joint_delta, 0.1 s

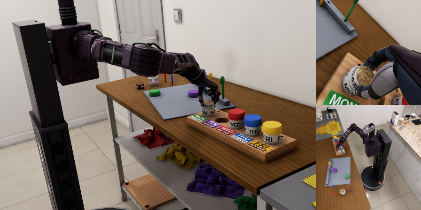R joints 74 80 -91 116 -131 51 -125, 463 -328 87, -1 0 -100, 100 -7 -1, 39, tips 12 13 105, 20 64 105, 5 65 105, -8 36 47, -18 35 43. Torso joints 698. Base. Camera -275 -1372 549, 42 84 -34, 88 -47 -9

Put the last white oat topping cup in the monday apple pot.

R501501501501501502500507t500496500i500505500m500504500r500500500l501499501 B500500500
